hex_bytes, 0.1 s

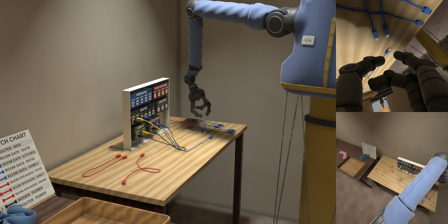R 228 623 2563, 33 74 -58, 90 -43 -2, 0, tips 0 -28 174, 15 13 178, -15 -25 119. Base. Camera 1573, 0 23 97, 100 0 0

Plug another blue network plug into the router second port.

90889180078388D729FF8800800800800800800800800800800800800
